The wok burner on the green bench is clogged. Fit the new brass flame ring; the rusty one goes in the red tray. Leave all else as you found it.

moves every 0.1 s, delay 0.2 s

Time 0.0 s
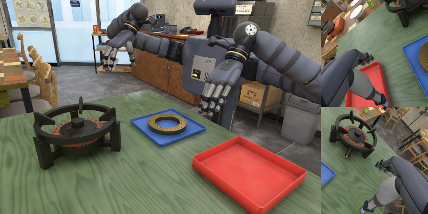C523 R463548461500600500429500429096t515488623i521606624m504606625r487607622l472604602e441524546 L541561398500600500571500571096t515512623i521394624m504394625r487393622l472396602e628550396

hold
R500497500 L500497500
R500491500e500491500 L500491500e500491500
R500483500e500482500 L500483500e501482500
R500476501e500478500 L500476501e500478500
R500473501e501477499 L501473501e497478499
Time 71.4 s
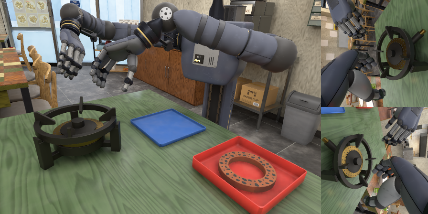C523 R425544418461582458574500433060t515509624i521584625m504584626r488585622l472587610e433521529 L469544389476582448591500459060t515491624i521416625m504415625r488415622l472413609e578523397

hold
hold
hold
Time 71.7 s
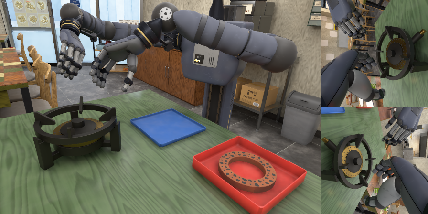C523 R425544418461582458574500433060t515509624i521584625m504584626r488585622l472587610e433521529 L469544389476582448591500459060t515491624i521416625m504415625r488415622l472413609e578523397

done
